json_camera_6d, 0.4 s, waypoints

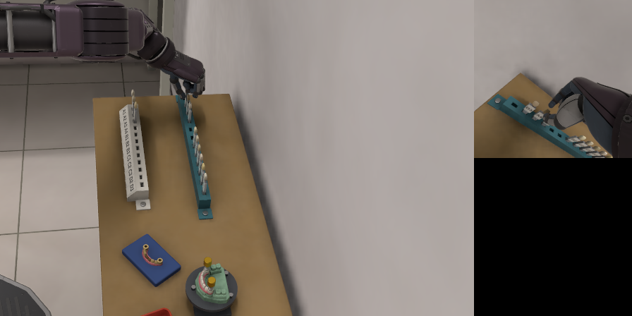R -101 -135 1297, -2 70 71, 99 -8 11, 5, tips 12 27 104, 13 52 105, 5 36 62, -8 34 55, -18 33 50. Base. Camera 908, 12 -70 -70
{"arm": {"position": [-0.101, -0.135, 1.297], "rotation": [-0.135, -0.707, 0.694, 0.991, -0.083, 0.109], "gripper": 0.005, "thumb": [0.012, 0.027, 0.104], "index": [0.013, 0.052, 0.105], "middle": [0.005, 0.036, 0.062], "ring": [-0.008, 0.034, 0.055], "little": [-0.018, 0.033, 0.050]}, "base": [0.000, 0.000, 0.000]}

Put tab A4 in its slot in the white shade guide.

{"arm": {"position": [-0.102, -0.119, 1.315], "rotation": [-0.140, -0.708, 0.692, 0.990, -0.090, 0.109], "gripper": 0.005, "thumb": [0.012, 0.026, 0.104], "index": [0.013, 0.052, 0.105], "middle": [0.005, 0.037, 0.061], "ring": [-0.008, 0.034, 0.056], "little": [-0.018, 0.033, 0.050]}, "base": [0.000, 0.000, 0.000]}
